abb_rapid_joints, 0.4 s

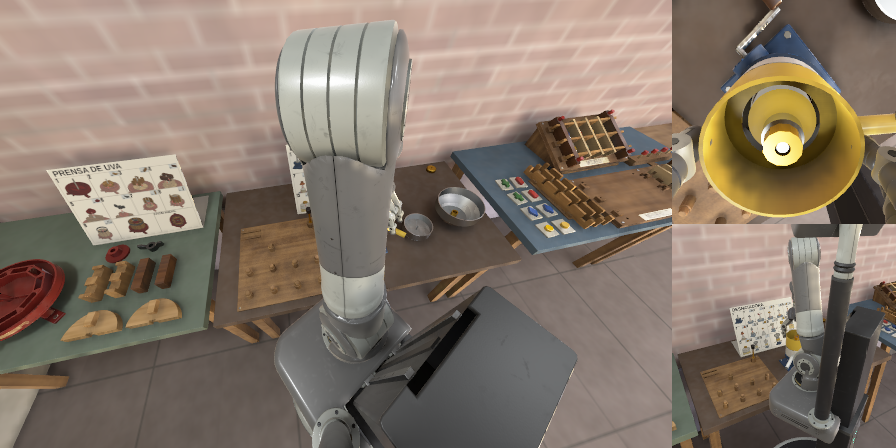R joints -2 9 -58 128 -6 56 86, 290 -311 185, -2 0 -100, -95 -30 2, 113, tips 0 -70 176, 30 94 176, 0 66 178, -30 95 176. Torso joints 700. Base. Camera -4 108 792, 45 -39 -80, -65 -76 0
MoveAbsJ [-1.8,9.0,-57.6,127.7,-6.1,56.3,86.2], vmax, fine, tool0;
g_MoveTo 112.9;
Set_thumb [0.0,-70.4,176.2];
Set_index [30.3,94.1,176.2];
Set_middle [0.0,65.7,178.5];
Set_ring [-30.3,94.9,176.0];
Set_torso [700.0];
Set_base [0.0,0.0,0.0];

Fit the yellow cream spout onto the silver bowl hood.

MoveAbsJ [-1.4,9.6,-57.3,128.1,-5.1,55.2,85.8], vmax, fine, tool0;
g_MoveTo 99.2;
Set_thumb [0.0,-69.0,176.2];
Set_index [30.3,94.1,176.1];
Set_middle [0.0,63.2,178.4];
Set_ring [-30.3,94.8,176.1];
